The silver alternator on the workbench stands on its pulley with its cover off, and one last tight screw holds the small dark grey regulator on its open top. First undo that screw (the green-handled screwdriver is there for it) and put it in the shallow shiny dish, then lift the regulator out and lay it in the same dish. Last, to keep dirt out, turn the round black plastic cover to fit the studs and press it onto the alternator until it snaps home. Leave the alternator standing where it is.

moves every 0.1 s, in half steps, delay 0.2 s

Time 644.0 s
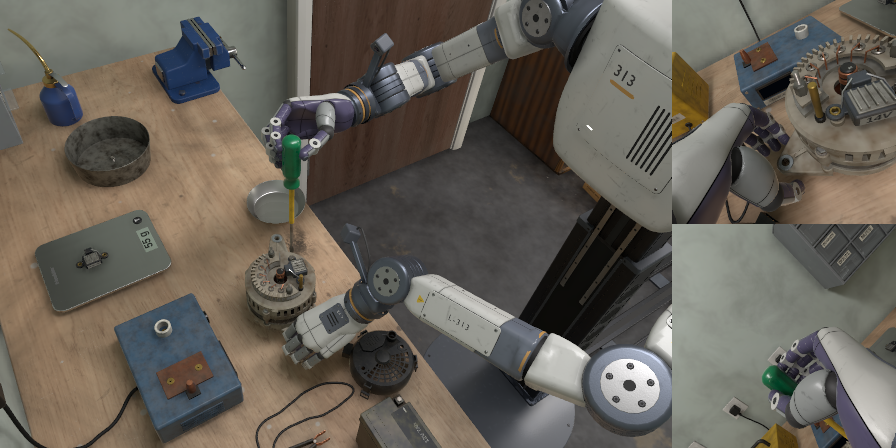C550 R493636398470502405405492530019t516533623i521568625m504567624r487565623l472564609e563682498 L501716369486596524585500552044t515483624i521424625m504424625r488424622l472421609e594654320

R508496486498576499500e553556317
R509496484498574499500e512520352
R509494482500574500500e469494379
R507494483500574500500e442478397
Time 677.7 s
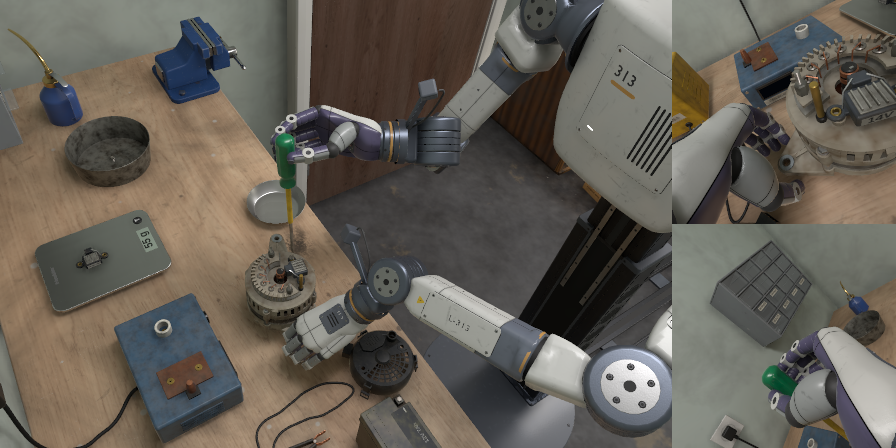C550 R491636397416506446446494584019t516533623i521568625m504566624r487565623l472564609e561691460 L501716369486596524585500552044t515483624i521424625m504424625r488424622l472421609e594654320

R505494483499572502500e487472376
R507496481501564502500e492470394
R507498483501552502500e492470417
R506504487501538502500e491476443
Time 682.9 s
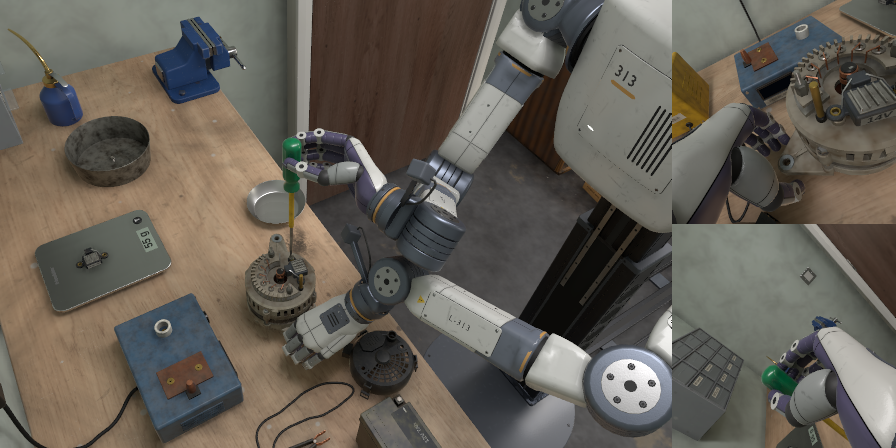C550 R492638396401504510510494599019t516533623i521568625m504567624r487565623l472564609e558684431 L501716369485596524585500552044t515483624i521424625m504424625r488424622l472421609e594654320

hold
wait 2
R502500501
hold
R500502500
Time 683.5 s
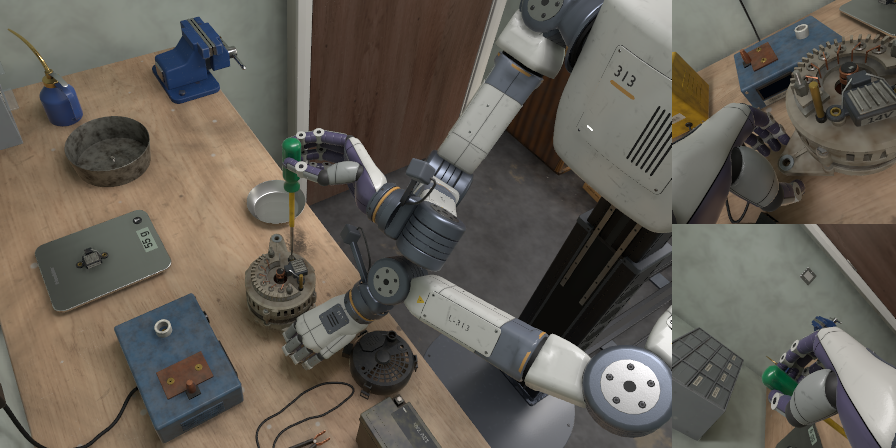C550 R492638396401504510510494599019t516533623i521568625m504567624r487565623l472564609e558684431 L501716369486596524585500552044t515483624i521424625m504424625r488424622l472421609e594654320

R500504500
hold
hold
hold
hold
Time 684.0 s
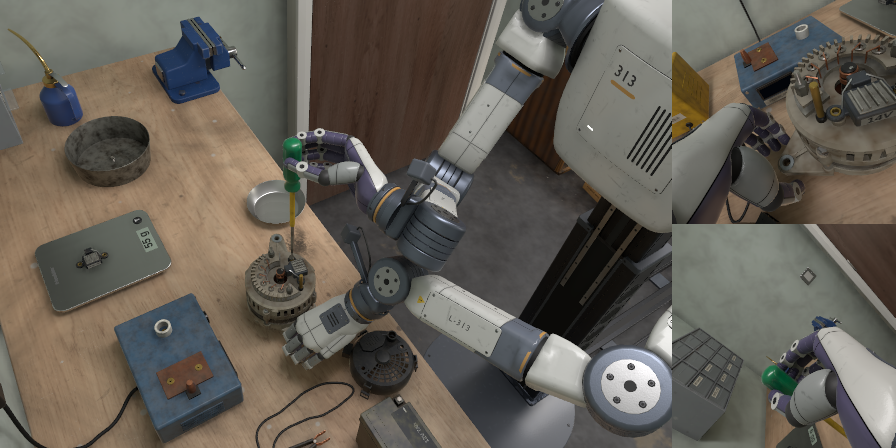C550 R493638397401504510510494599019t516533623i521568625m504567624r487565623l472564609e558684431 L501716369485596524585500552044t515483624i521424625m504424625r488424622l472421609e594654320

R499500498
R499496496
R497496495
R499498496
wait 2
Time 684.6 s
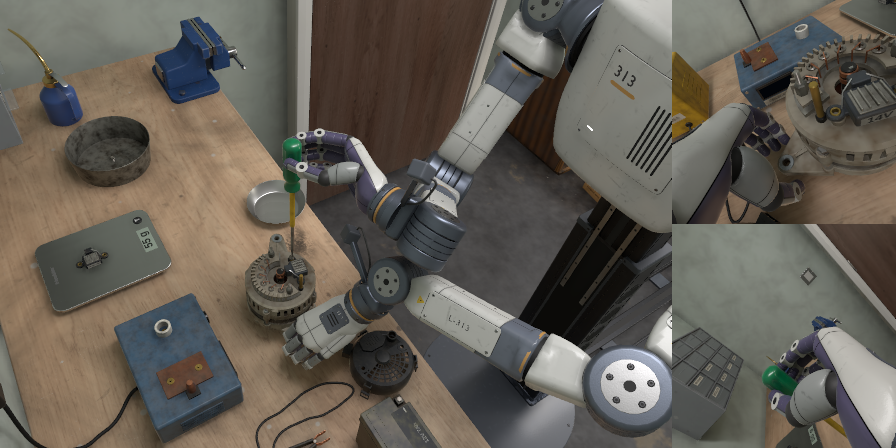C550 R492638396401504510510494599019t516533623i521568625m504567624r487565623l472564609e557683431 L501716369486596524585500552044t515483624i521424625m504424625r488424622l472421609e594654320

R500498500
hold
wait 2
R500500500
R500502500
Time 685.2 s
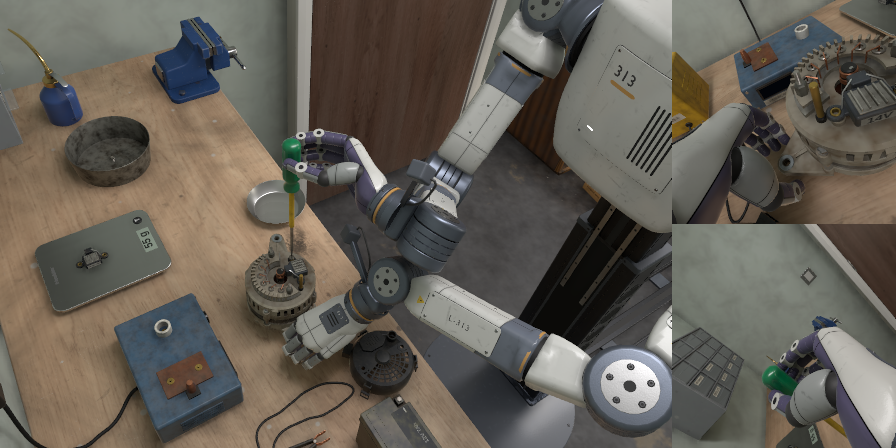C550 R492638396401504510510494599019t516533623i521568625m504567624r487565623l472564609e557683430 L501716369486596524585500552044t515483624i521424625m504424625r488424622l472421609e594654320

hold
R498502499
R498502499
R500502500
R500502500
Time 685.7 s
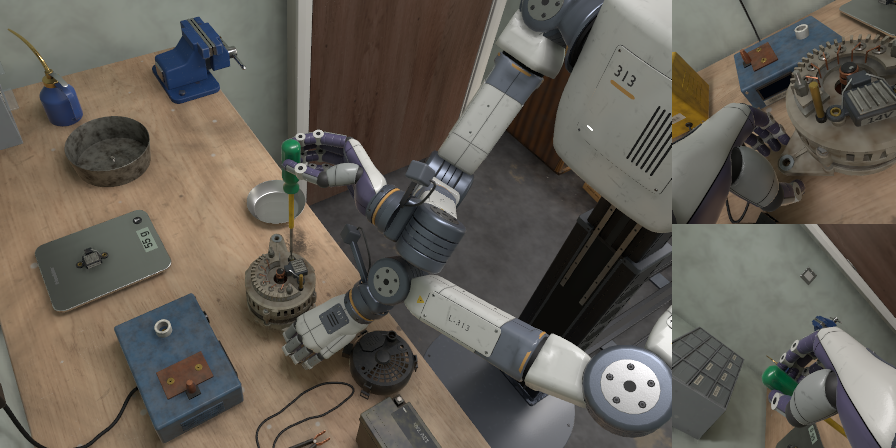C550 R492638396401504510510494599019t516533623i521568625m504567624r487565623l472564609e558683430 L501716369486596524585500552044t515483624i521424625m504424625r488424622l472421609e594654320

R502502501
R500502500
hold
hold
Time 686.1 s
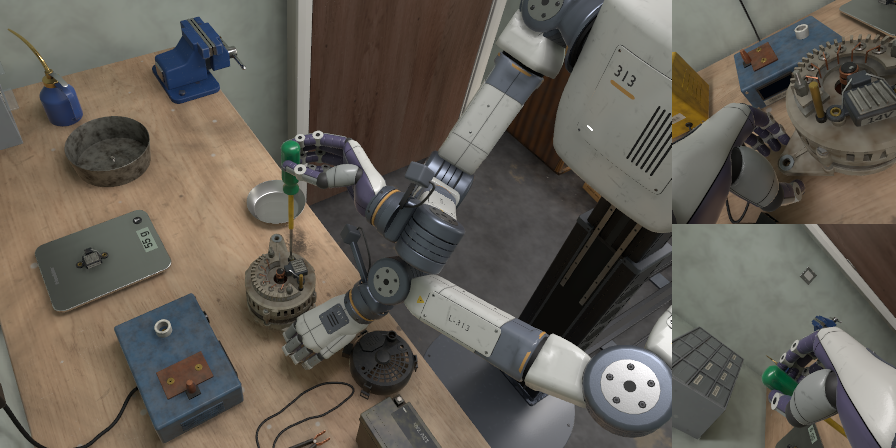C550 R492639396401504510510494599019t516533623i521568625m504567624r487565623l472564609e558684431 L501716369486596524585500552044t515483624i521424625m504424625r488424622l472421609e594654320

R499500502500490500500
R501502502500478500500
R500504506500464500500
R498502508500454500500
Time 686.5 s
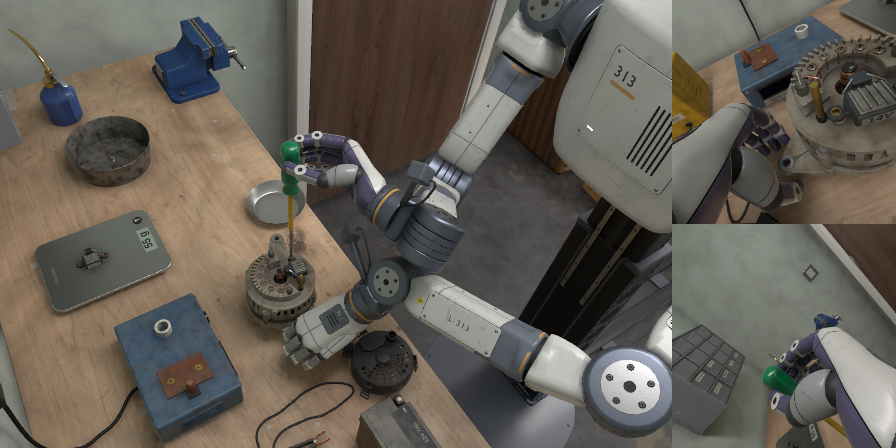C550 R492639395400504503503494600019t516533623i521568625m504567624r487565623l472564609e558685433 L501716369486596524585500552044t515483624i521424625m504424625r488424622l472421609e594654320

R497502510500448500500e503522588
R495502509500446500500e497516595
R496502507502446501500e495512600
R494502507502448501500e495504600
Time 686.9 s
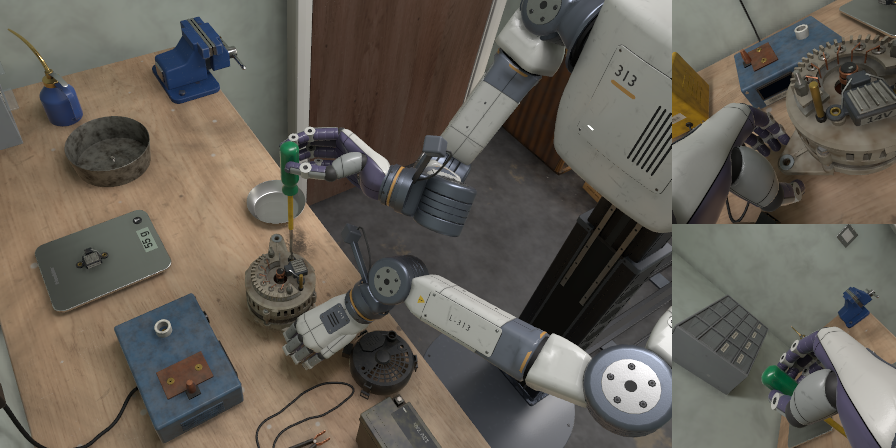C550 R492639396403504475475494597019t516533623i521568625m504567624r487565623l472564609e560688444 L501716369485596524585500552044t515483624i521424625m504424625r488424622l472421609e594654320

R494502507500448500500t501525489m500492498r500495498e491496606
R494502507500448500500e488486611
R494502507500448500500e484476616
R492502506500448500500e481464619
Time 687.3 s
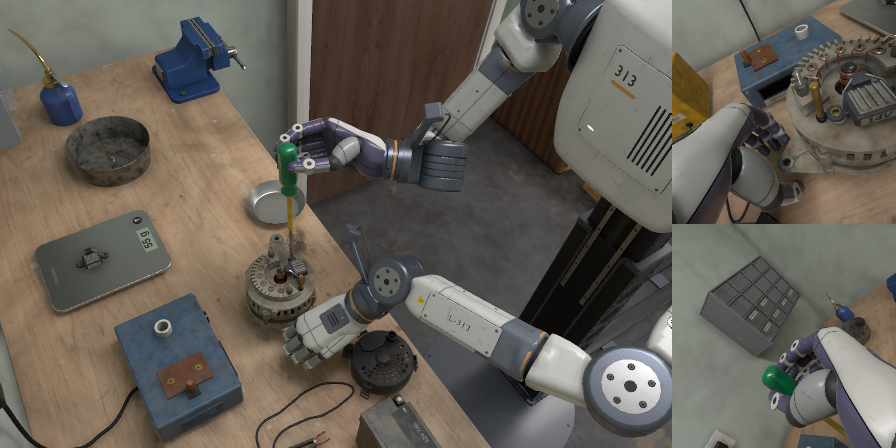C550 R491639395421504438438494578019t516533623i521568626m504567625r487565623l472564609e558689470 L501716369485596524585500552044t515483624i521424625m504424625r488424622l472421609e594654320

R493502504500446500500e478450623
R493502504501446498500
R491502504501448498500
R491502504500448500500e476414610
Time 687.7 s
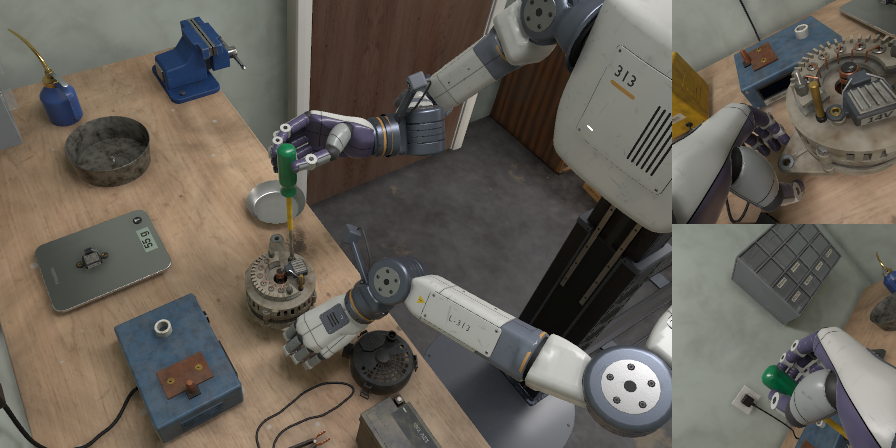C550 R491639395444503417417493555019t516533623i521568626m504567625r487565622l472564609e555683487 L501716369485596524585500552044t515483624i521424625m504424625r488424622l472421609e594654320

R489502503500448500500
R489502503500448500500
R489502501501448498500
R490502499501446498500
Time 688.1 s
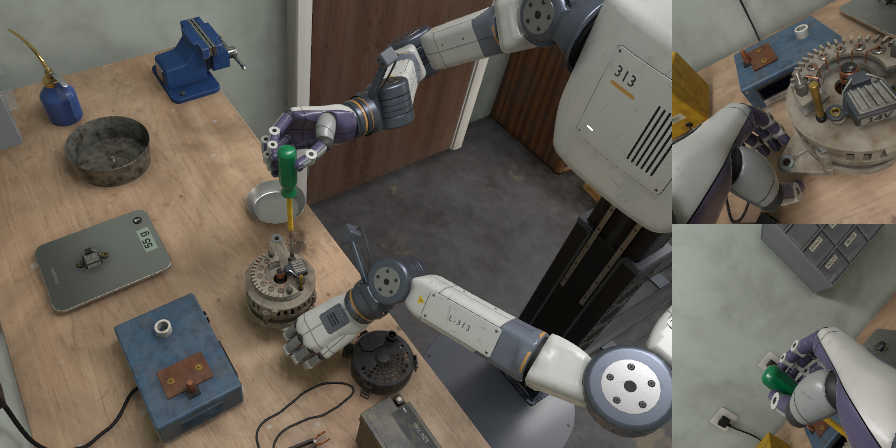C550 R491639395481503402402493518019t516533623i521568626m504567625r487565622l472564609e549663512 L501716369485596524585500552044t515483624i521424625m504424625r488424622l472421609e594654320

R488502499502448501500
R488502499502448501500
R487502501500448500500
R485500500500450500500e453422491
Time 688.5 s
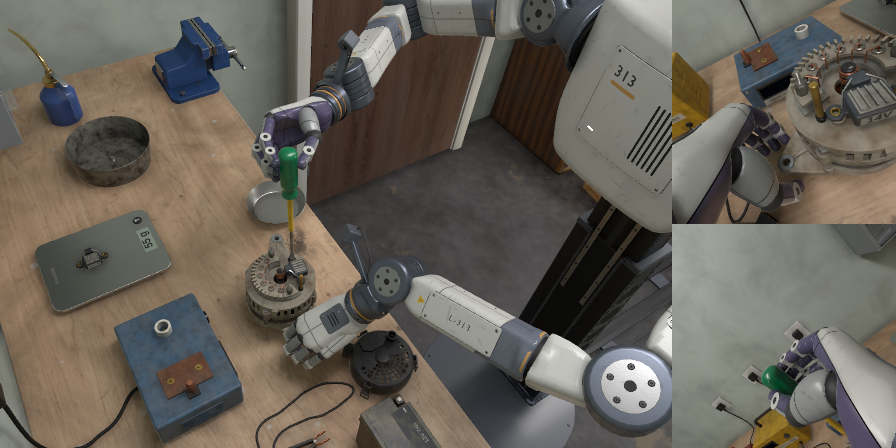C550 R492639394518504402402494482019t516533623i521568626m504567625r487565622l472564609e542644519 L501716369485596524585500552044t515483624i521424625m504424625r488424622l472421609e594654320

R485500500500450500500e455450475
R490500497502448501500
R493500496502448501500
R495502495502446501500
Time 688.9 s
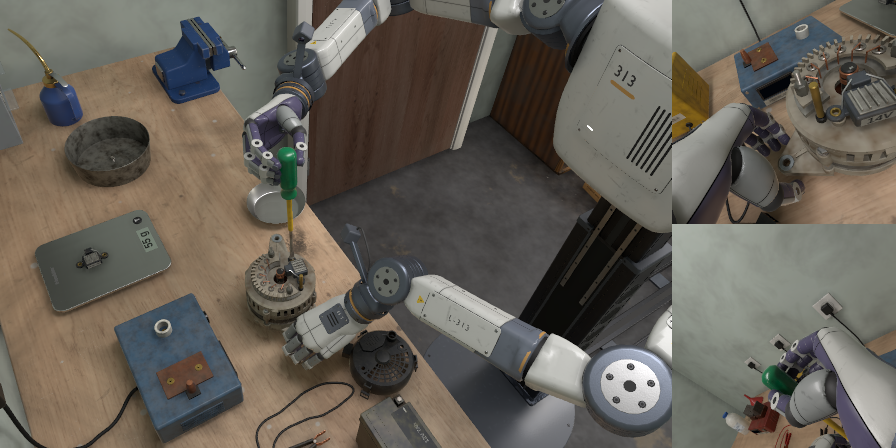C550 R491639395547503412412494453019t516533623i521568626m504567625r487565622l472564609e535634517 L501716369485596524585500552044t515483624i521424625m504424625r488424622l472421609e594654320

R496502493502446501500
R496502493500448500500
R496500493500448500500
R496500493500448500500
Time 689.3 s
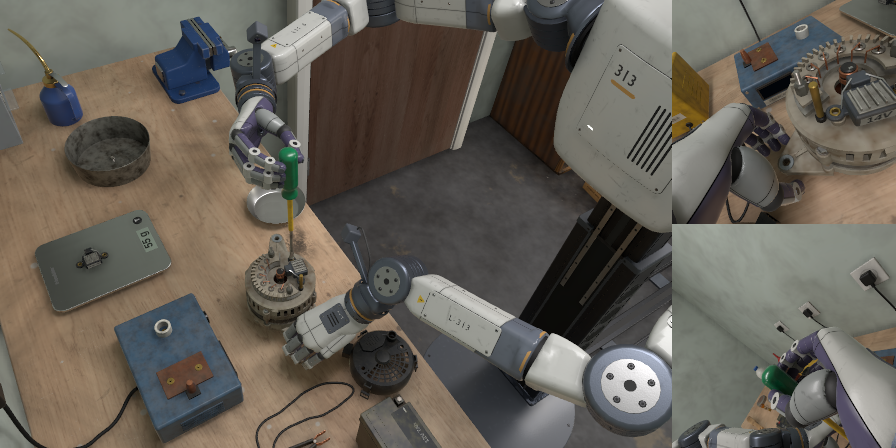C550 R491639394578504437438494422019t516533623i521568626m504567625r487565622l472564609e524636502 L501716369485596524585500552044t515483624i521424625m504424625r488424622l472421609e594654320

R498500491500448500500t499525489m500491497r501496499
R499502489500446500500
R501502490499446502500
R501502490499448502500
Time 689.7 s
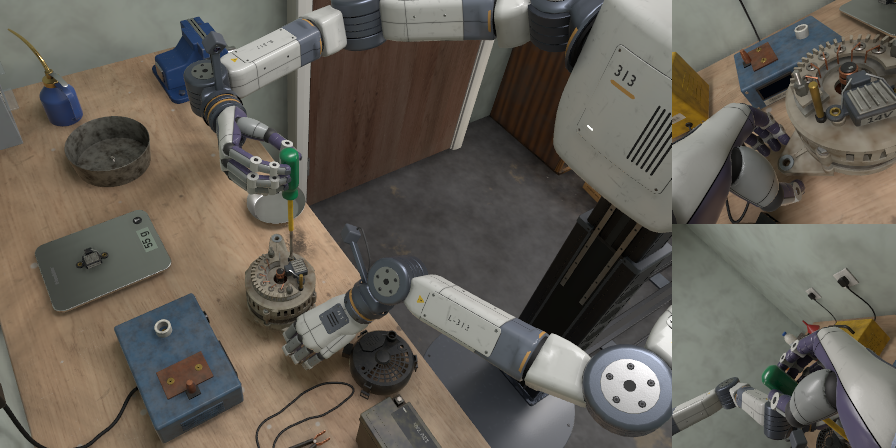C550 R491639394595503469469494405019t516533623i521568626m504567625r487565622l472564609e516637483 L501716369485596524585500552044t515483624i521424625m504424625r488424622l472421609e594654320

R502500492500456500500
R502500494500468500500
R501492498500482500500
R499484502
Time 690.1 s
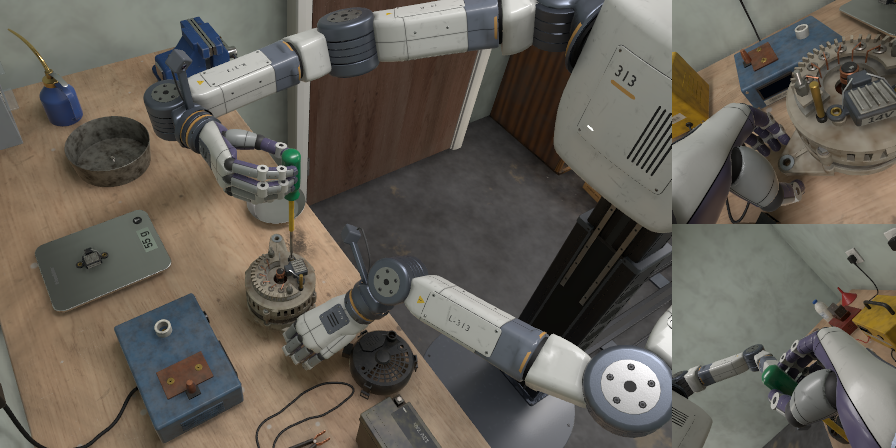C550 R491639393600504498498494400019t516533623i521568626m504567625r487565623l472564609e512634461 L501716369486596524585500552044t515483624i521424625m504424625r488424622l472421609e594654320

R498478506500508500500
R497482510499520502500e500496566
R497490512500532500500e508494600
R499496512500544500500
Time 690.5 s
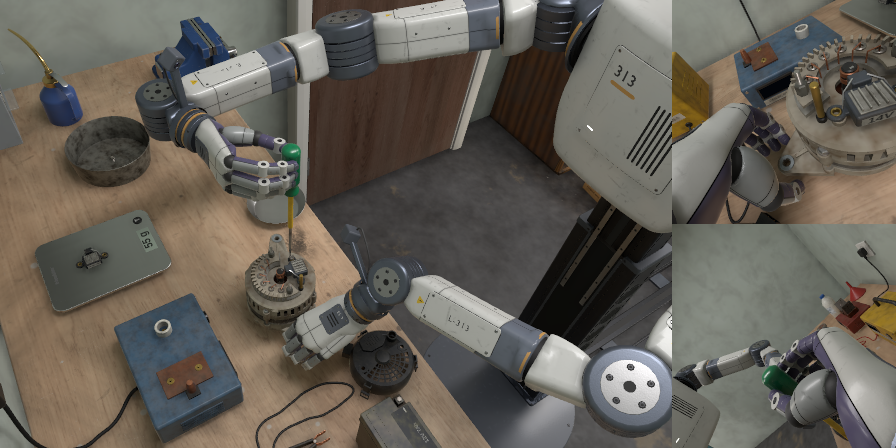C550 R491636394600504495495494400019t516533623i521568626m504567625r487565623l472564609e512633464 L501716369486596524585500552044t515483624i521424625m504424625r488424622l472421609e594654320

R501500511500558500500
R503498511500568500500
R504498514498572499500
R505498512500574500500
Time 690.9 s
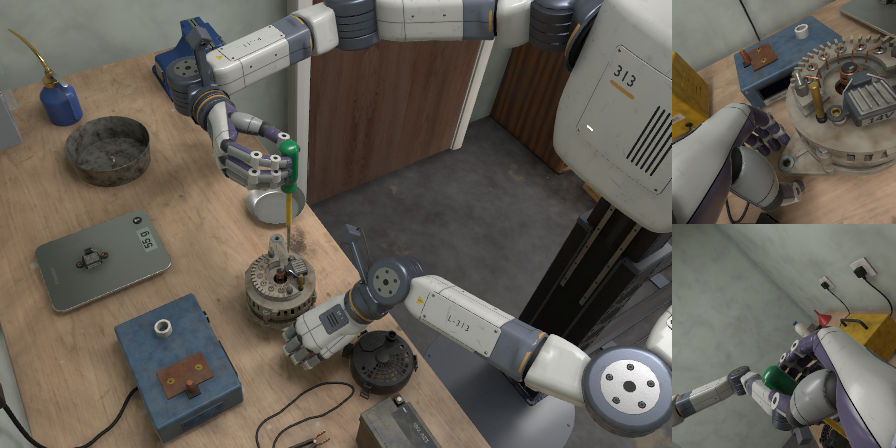C550 R490635394594504466466494406019t516533623i521568626m504567625r487565623l472564609e515633482 L501716369486596524585500552044t515483624i521424625m504424625r488424622l472421609e594654320

R506498510500576500500
R508498508500574500500
R508500508500564500500
R507500506500550500500
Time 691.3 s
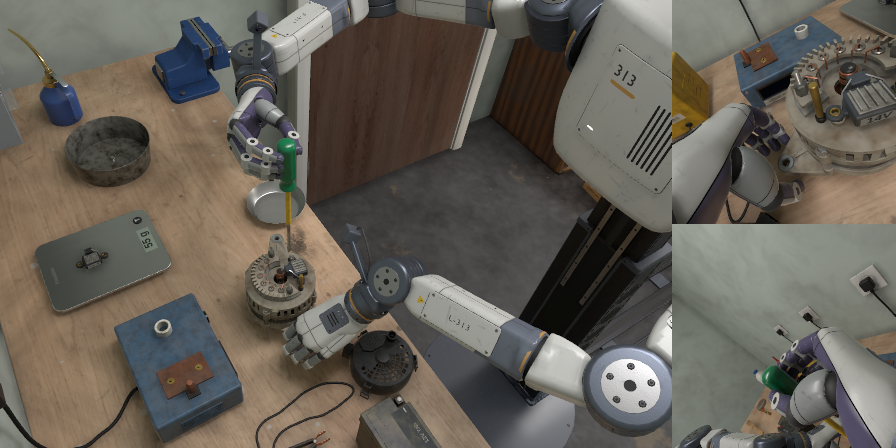C550 R490635395562504421422494438019t516533623i521568626m504567625r487565623l472564609e529630512 L501716369486596524585500552044t515483624i521424625m504424625r488424622l472421609e594654320

R505500504500542500500
R504500499500538500500
R506502500500536500500
R508502500500534500500
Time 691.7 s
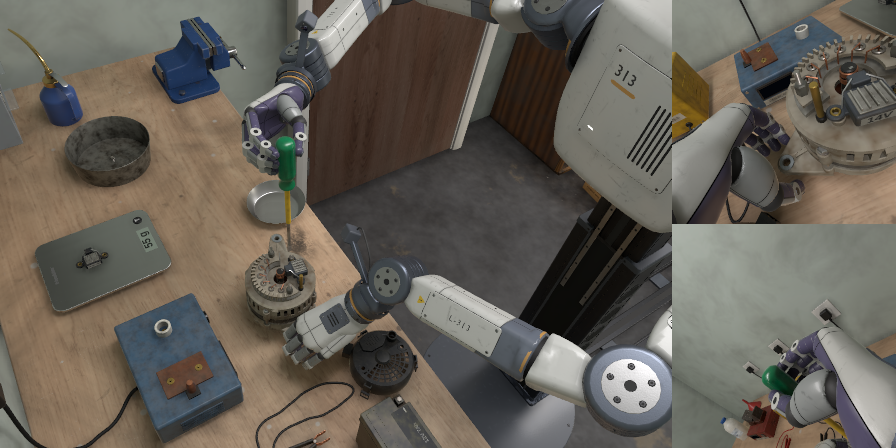C550 R490635395537504407407493463019t516533623i521568626m504567625r487565623l472564609e535629519 L501716369485596524585500552044t515483624i521424625m504424625r488424622l472421609e594654320

R507502504500534500500
R505498504500534500500
R506498502500546500500
R508500500500562500500
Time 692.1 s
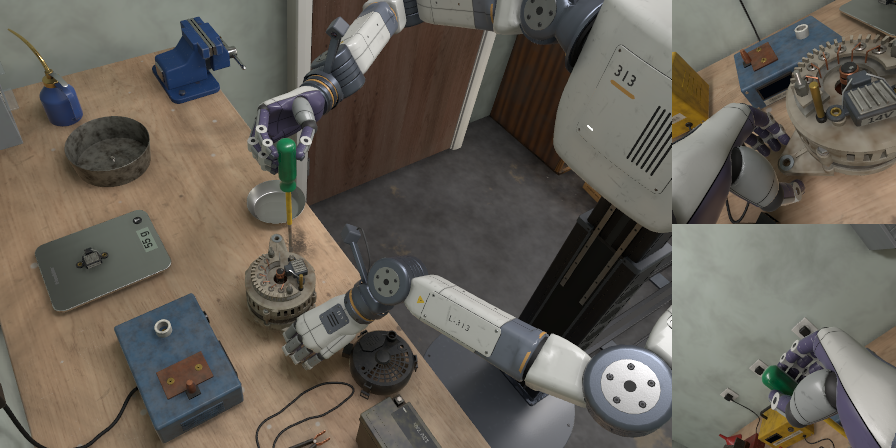C550 R491635395514505401401494486019t516533623i521568626m504567625r487565623l472564609e542643520 L501716369486596524585500552044t515483624i521424625m504424625r488424622l472421609e594654320

R510500501498572499500
R511496499498574501500
R512496495498574501500e552626334
R511498491498574501500e547594324
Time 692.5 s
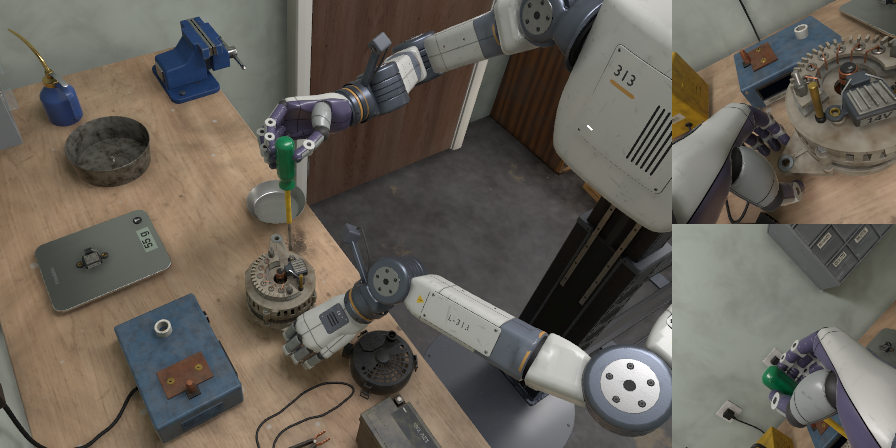C550 R491636396473505404404494527019t516533623i521568626m504567625r487565623l472564609e553670507 L501716369486596524585500552044t515483624i521424625m504424625r488424622l472421609e594654320

R511496489499572502500e540566324
R512496487500572500500m501490496r500496499e533540331
R510496486500572500500e498510356
R511494484499574502500e462482382
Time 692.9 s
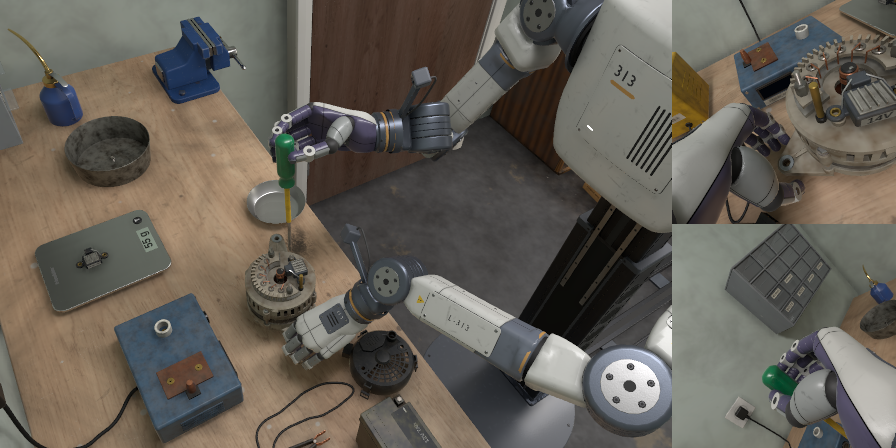C550 R491636397430505429429493570019t516533623i521568626m504567625r487565623l472564609e562690475 L501716369486596524585500552044t515483624i521424625m504424625r488424622l472421609e594654320

R506494485499574504500e459472387
R504494485499572504500e474470383
R505498483499564502500e488472393
R507498481501554502500
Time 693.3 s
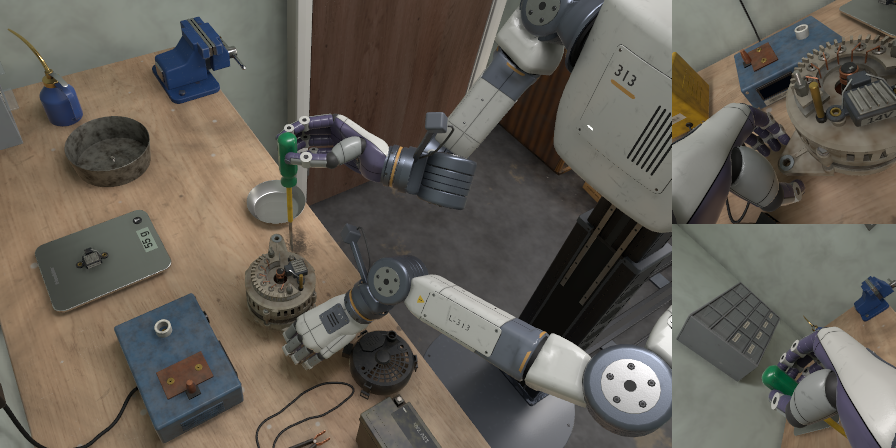C550 R491636397404505472472494596019t516533623i521568626m504567625r487566623l472564609e559689450 L501716369486596524585500552044t515483624i521424625m504424625r488424622l472421609e594653320

R508502486501542502500
R505504491501530502500e485478463
R501506496500516500500e483484485
R498506499
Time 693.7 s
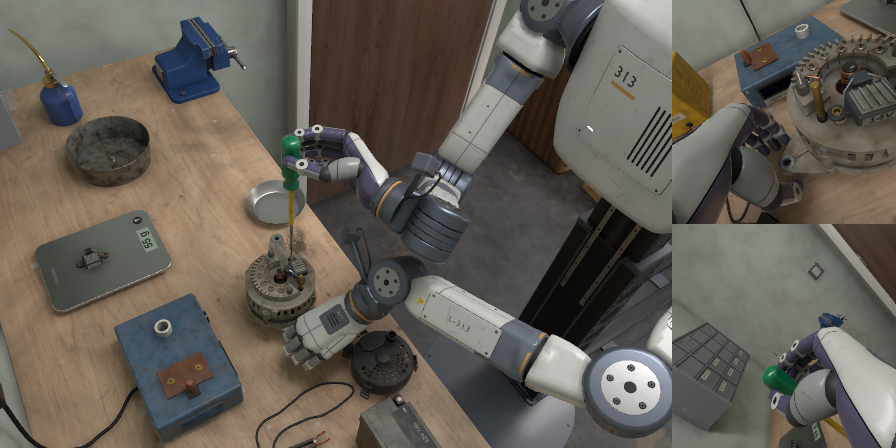C550 R493637395401504509509493599019t516533623i521568626m504567625r487566623l472564609e557683431 L501716369485596524585500552044t515483624i521424625m504424625r488424622l472421609e594654320

R500504500
R502502499500500500500
hold
hold
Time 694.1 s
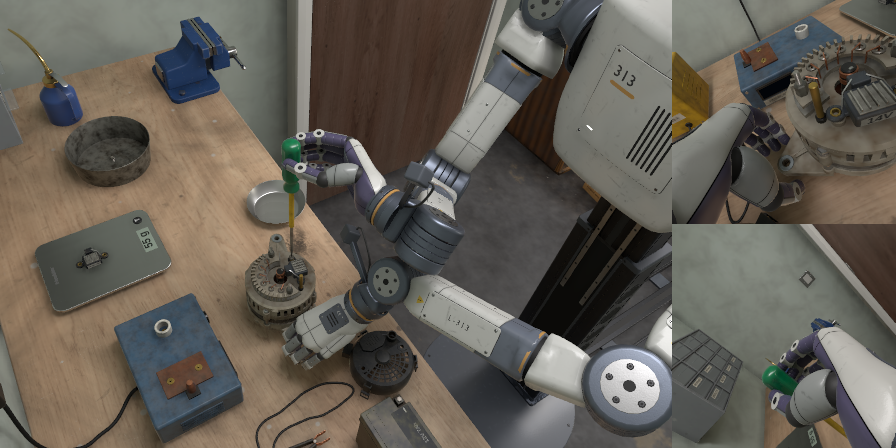C550 R492638396401504512511494599019t516533623i521568626m504567625r487566623l472564609e556682430 L501716369486596524585500552044t515483624i521424625m504424625r488424622l472421609e594654320

hold
R498500501
R496500501
hold
R498500499
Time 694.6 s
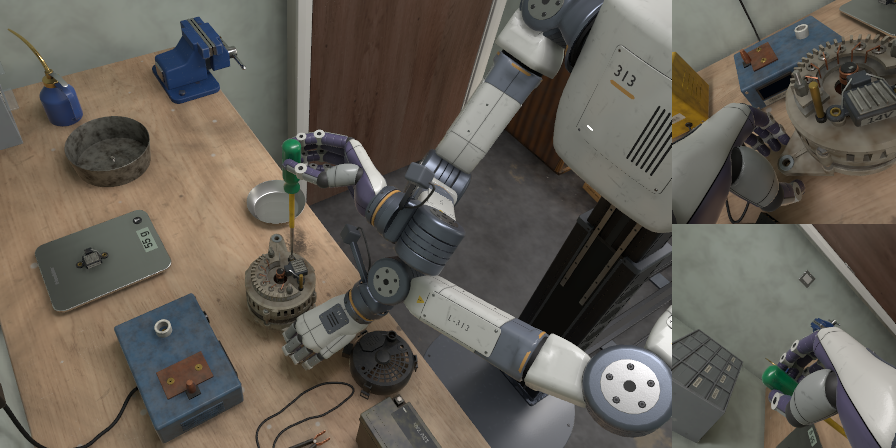C550 R492638395401504512512494599019t516533623i521568626m504567625r487566623l472564609e556682430 L501716369486596524585500552044t515483624i521424625m504424625r488424622l472421609e594654320

R500502500
R500502500
R500504500
hold
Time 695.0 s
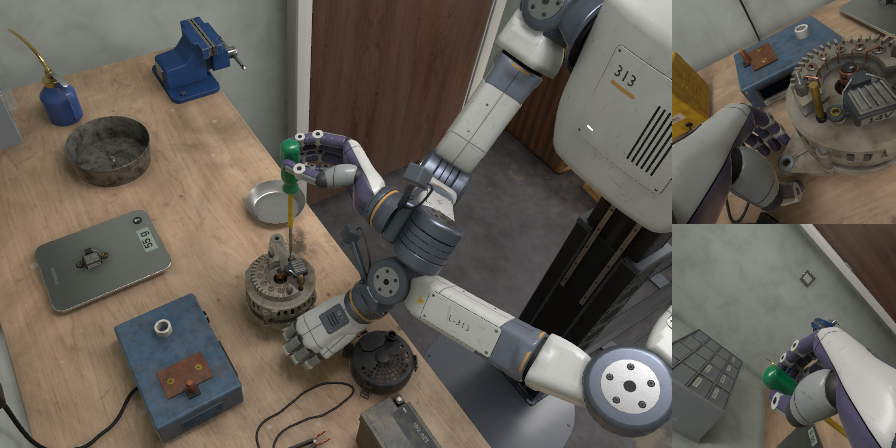C550 R492638395401504512512494599019t516533623i521568626m504567625r487566623l472564609e556682430 L501716369486596524585500552044t515483624i521424625m504424625r488424622l472421609e594654320

hold
R500500500500498500500
R500498500
R502498501500498500500
R502498501500498500500
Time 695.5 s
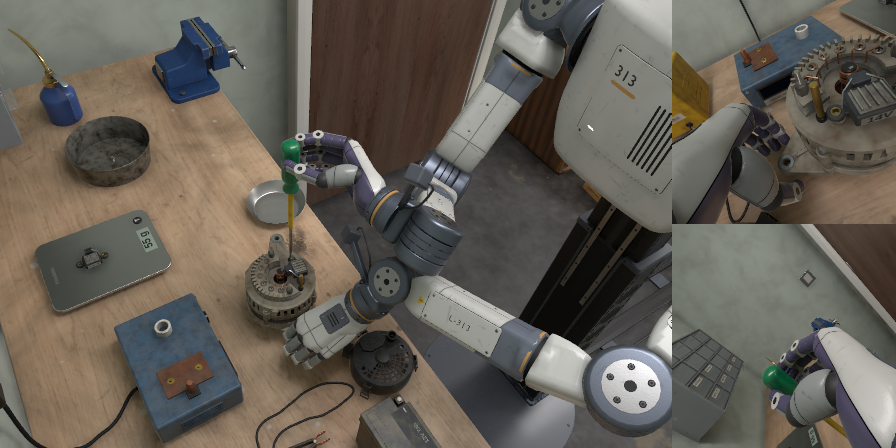C550 R492638395401504511511494599019t516533623i521568626m504567625r487566623l472564609e556683431 L501716369485596524585500552044t515483624i521424625m504424625r488424622l472421609e594654320

hold
hold
hold
hold
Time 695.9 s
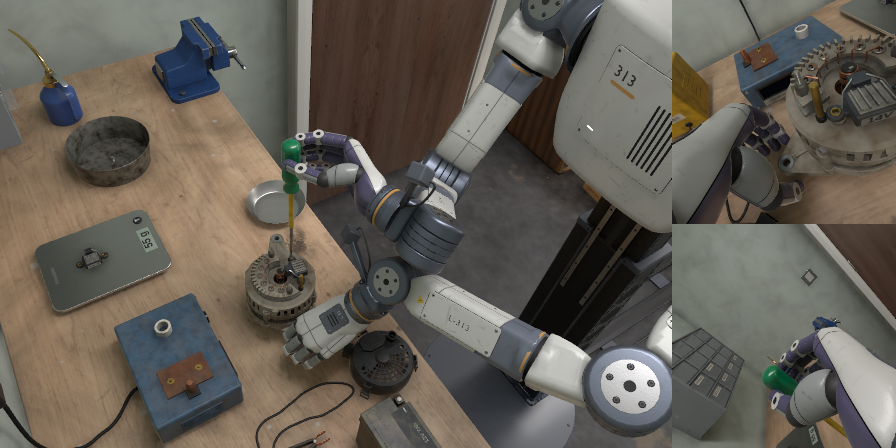C550 R492638395401504510510494599019t516533623i521568626m504567625r487566623l472564609e556683431 L501716369486596524585500552044t515483624i521424625m504424625r488424622l472421609e594654320

hold
R500500500
R500502500
hold
R500504500
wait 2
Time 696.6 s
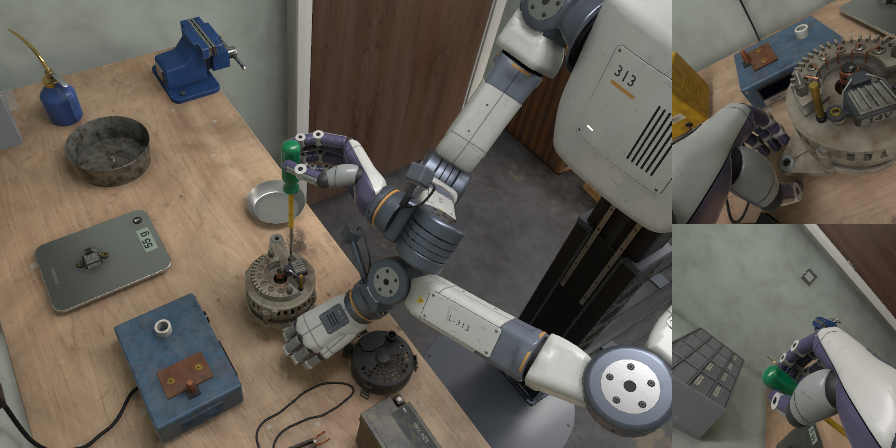C550 R492638395401504510510494599019t516533623i521568626m504567625r487566623l472564609e556683431 L501716369486596524585500552044t515483624i521424625m504424625r488424622l472421609e594654320

Rt501524490r501496499
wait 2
R499502502500490500500e514510510
R499502504500478500500e520520526
R500504506500464500500
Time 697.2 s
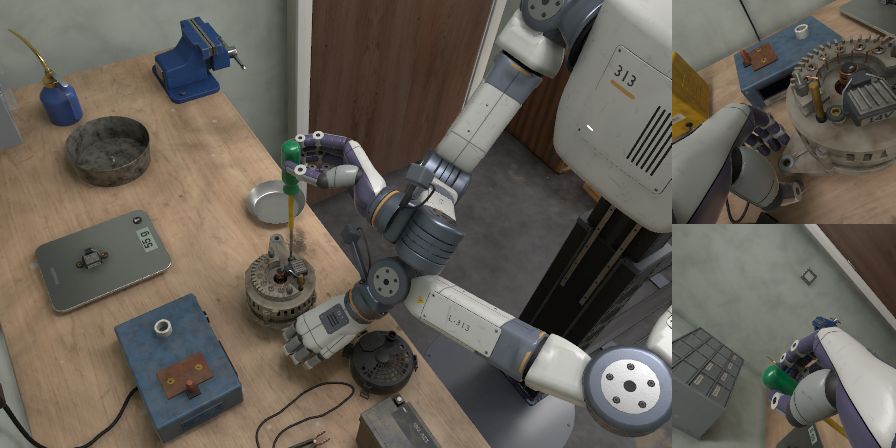C550 R492638395400504508508494599019t516533623i521568626m504567625r487566623l472564609e557684432 L501716369486596524585500552044t515483624i521424625m504424625r488424622l472421609e594654320

R500502508500454500500
R497502510500450500500
R495502509500448500500e500518591
R496502507500448500500e496512598
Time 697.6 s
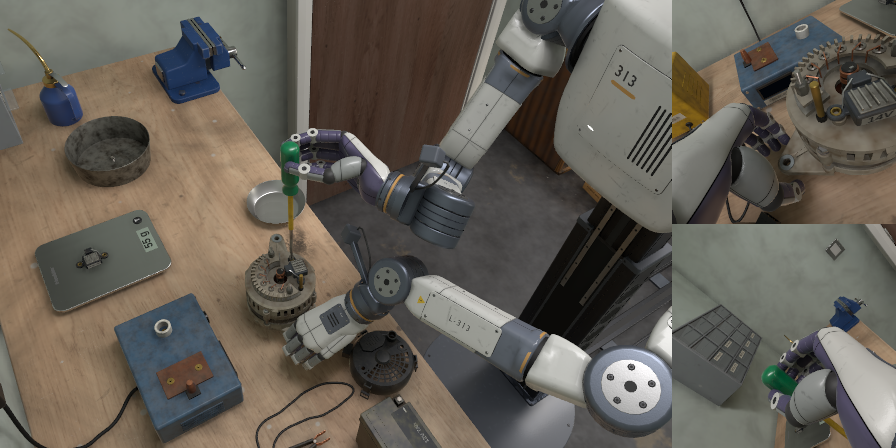C550 R492639395401504484484494598019t516533623i521568626m504567625r487565623l472564609e560688440 L501716369485596524585500552044t515483624i521424625m504424625r488424622l472421609e594654320

R496502507500448500500e505510595
R496500507500448500500e506504597
R494500507500446500500e498494605
R494502507500446500500e485480614
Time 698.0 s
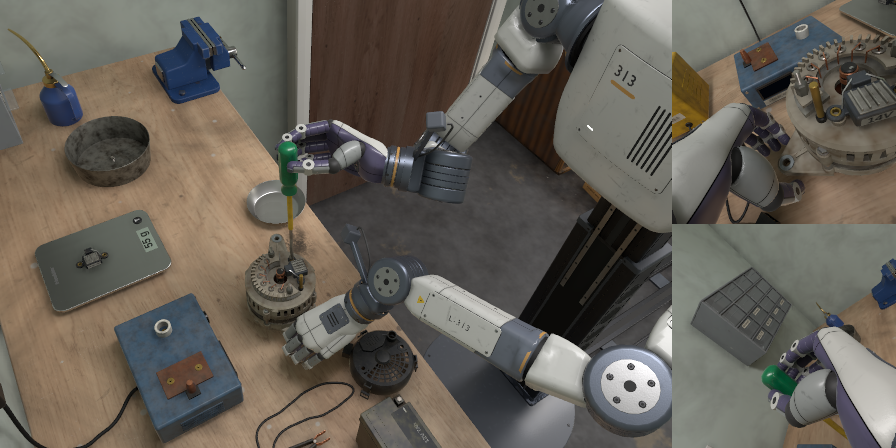C550 R492639396416504447446494584019t517533623i521568626m504566625r487565623l472564609e561691462 L501716369485596524585500552044t515483624i521424625m504424625r488424622l472421609e594654320

R492502506500448500500e479466621
R492500506500448500500e475452622
R491500504500448500500e475440622
R491502504500448500500e474430617
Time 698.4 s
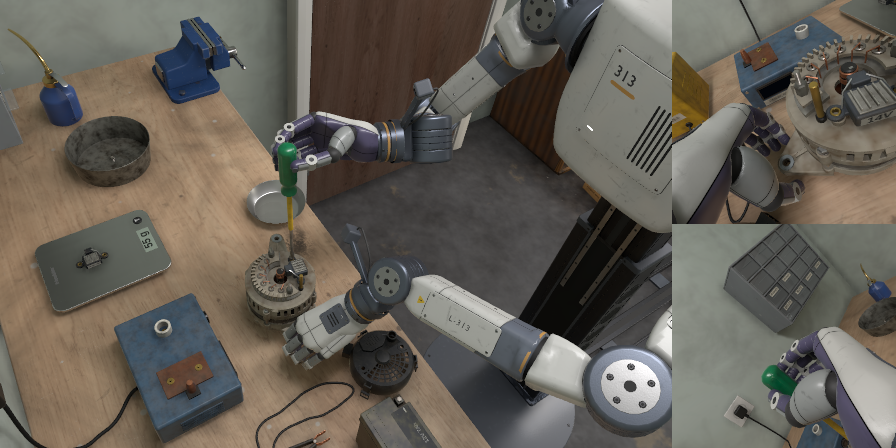C550 R491639396437504423423493563019t517533623i521568626m504566625r487565623l472564609e558687479 L501716369485596524585500552044t515483624i521424625m504424625r488424622l472421609e594654320

R491502504500448500500e473418611
R491502504500448500500e472408600
R489502503500446500500
R489502501501448498500
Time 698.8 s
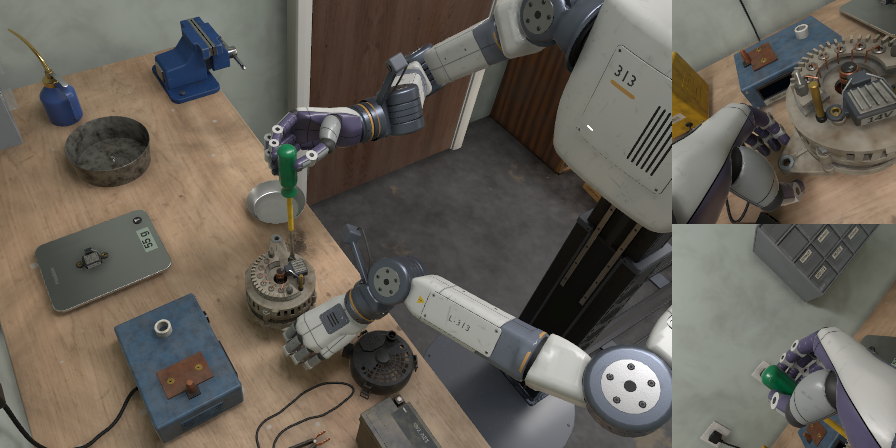C550 R491639395468503405405493532019t517533623i521568626m504566625r487565623l472564609e553674502 L501716369485596524585500552044t515483624i521424625m504424625r488424622l472421609e594654320

R487500501501448498500
R488500499502448501500
R488500499500448500500
R487500501500450500500
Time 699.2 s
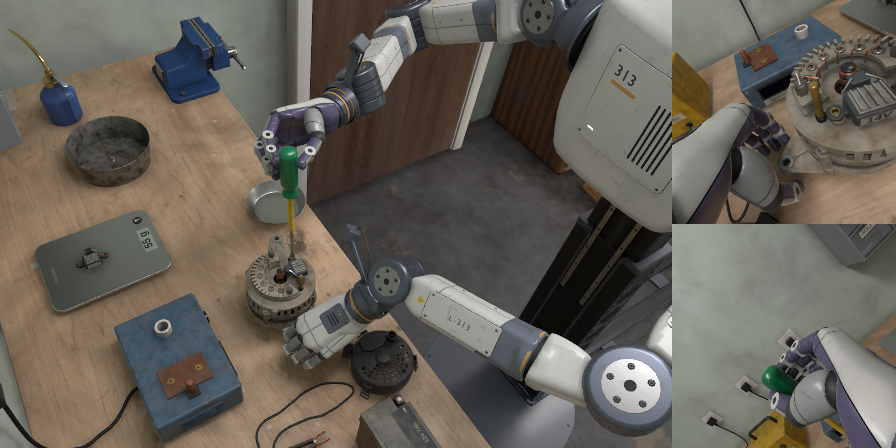C550 R491639395504503400400494496019t516533623i521568626m504566625r487565623l472564609e547655517 L501716369485596524585500552044t515483624i521424625m504424625r488424622l472421609e595654320

R487500501500452500500
R487500501500452500500e454442479
R488500499500450500500
R490500497502448501500
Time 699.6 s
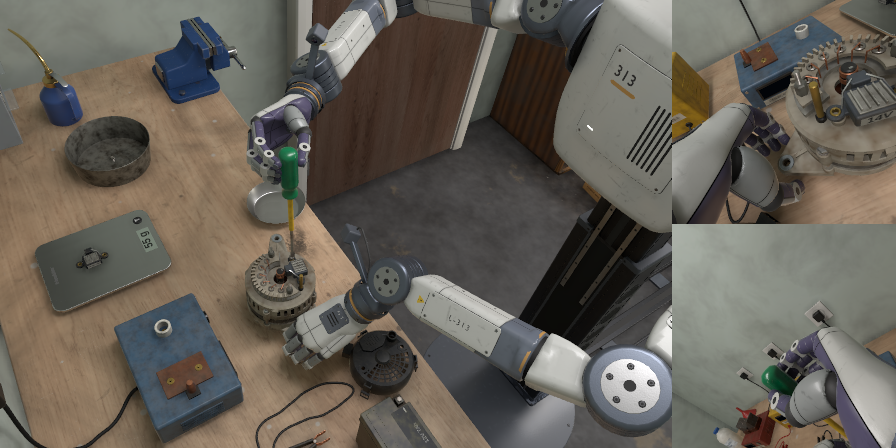C550 R491639395541503409409493459019t517533623i521568626m504566625r487565623l472564609e536634518 L501716369485596524585500552044t515483624i521424625m504424625r488424622l472421609e594654320

R493500494502448501500
R496502493502446501500
R496502493500448500500
R496500493499448502500
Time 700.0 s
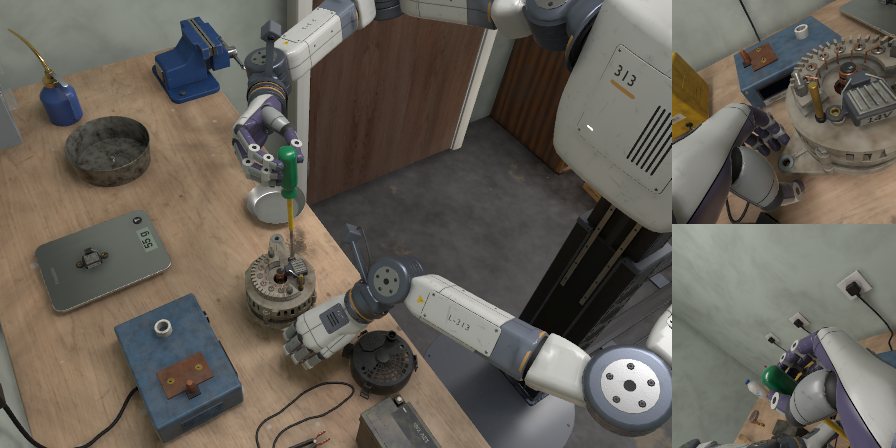C550 R491639395571503429430494429019t517533623i521568626m504566625r487565623l472564609e527634507 L501716369485596524585500552044t515483624i521424625m504424625r488424622l472421609e594654320

R496500491499446502500
R498500491500446500500
R498500491500448500500
R500500492500448500500t499524490m500490496
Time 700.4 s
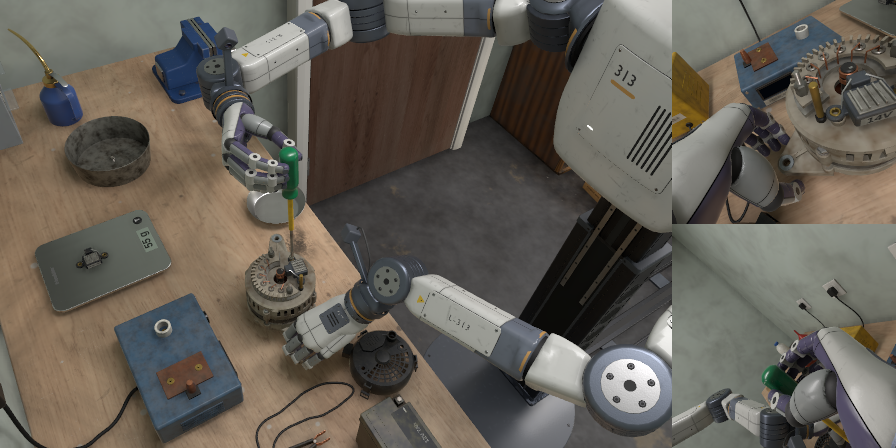C550 R491639394589504455455493411019t517533623i521568626m504566625r487565623l472564609e520636494 L501716369485596524585500552044t515483624i521424625m504424625r488424622l472421609e594654320

R501500490499448502500
R503500490499454502500
R502500492500464500500
R501494498500478500500
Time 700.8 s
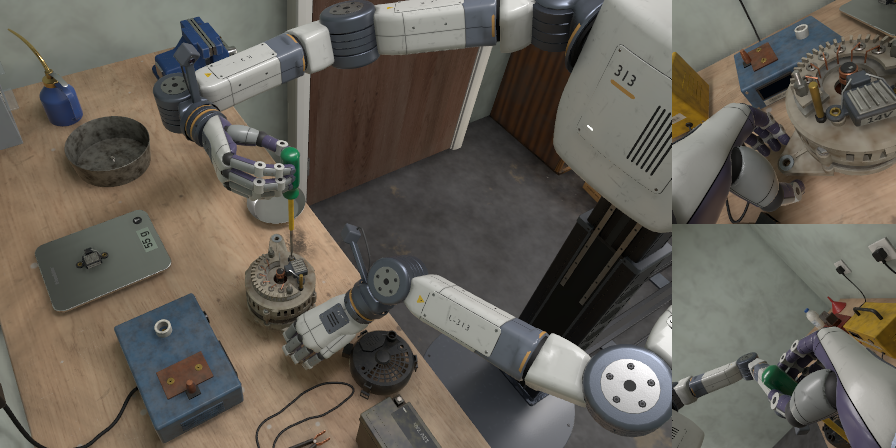C550 R491639394599504488488494401019t516533623i521568626m504566625r487565623l472564609e513635472 L501716369485596524585500552044t515483624i521424625m504424625r488424622l472421609e594654320

R500484500
R498478506498506499500
R500480508498516499500
R497488512500530500500e505500593
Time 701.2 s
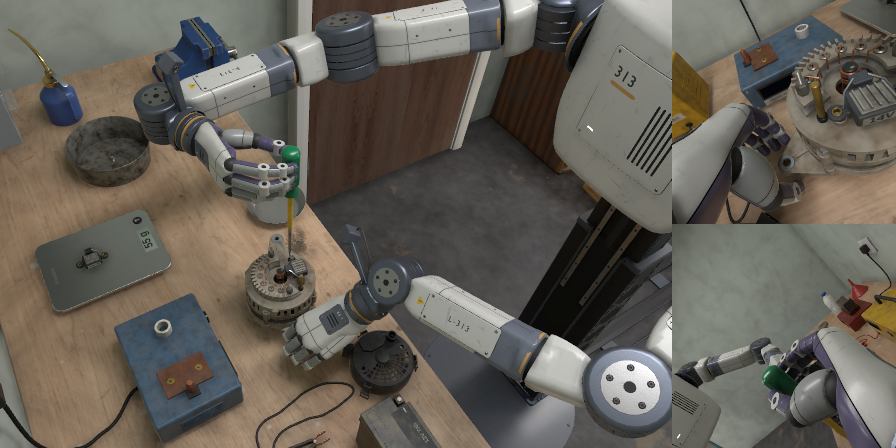C550 R491636394600503500500494400019t516533623i521568626m504566625r487565623l472564609e512632459 L501716369486596524585500552044t515483624i521424625m504424625r488424622l472421609e594654320

R499496510500542500500e512500615
R499500510500556500500e527500640
R503500511500566500500
R504498514500574500500
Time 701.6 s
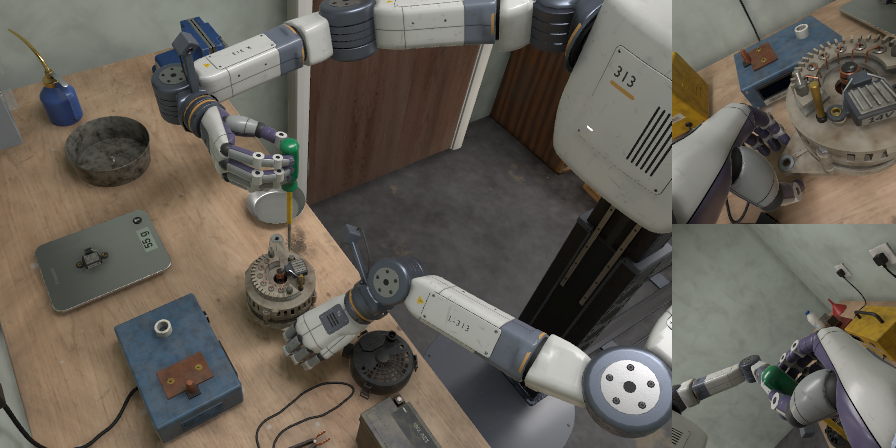C550 R490635395596504474474494404019t516533623i521568626m504566625r487565623l472564609e514633480 L501716369486596524585500552044t515483624i521424625m504424625r488424622l472421609e594654320

R506498514500574500500
R507500512500574500500
R506500508500574500500
R507500506500566500500
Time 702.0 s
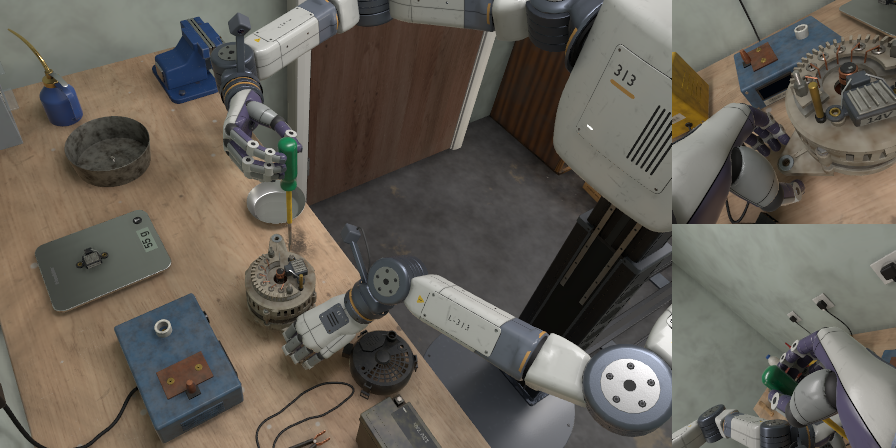C550 R490635395577504436436493423019t516533623i521568626m504566625r487565623l472564609e522632501 L501716369486596524585500552044t515483624i521424625m504424625r488424622l472421609e594654320

R507500506500554500500
R507500504500546500500
R506502502500540500500
R506502500500538500500
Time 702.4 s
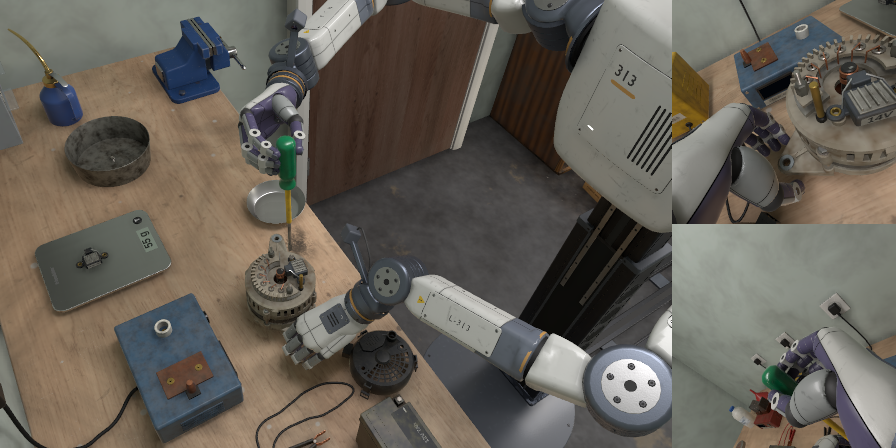C550 R490635396544503410411493456019t516533623i521568626m504566625r487565623l472564609e533629517 L501716369485596524585500552044t515483624i521424625m504424625r488424622l472421609e595654320

R508502500501536498500
R507502504501536498500
R505500504500540500500e543604481
R506498502499552502500
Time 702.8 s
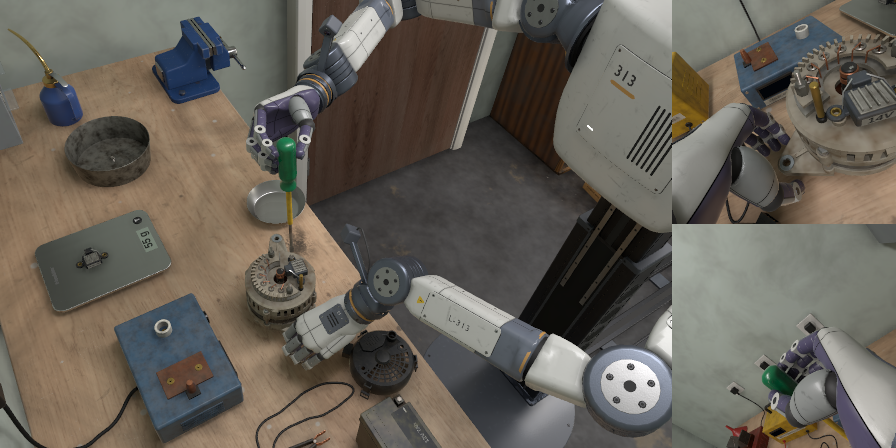C550 R491635395517504401402494483019t516533623i521568626m504566625r487565623l472564609e543643520 L501716369486596524585500552044t515483624i521424625m504424625r488424622l472421609e594654320

R508498500499564502500
R511498499498572499500e558658379
R511498497498574499500e554644351
R512494495498574501500e549618331
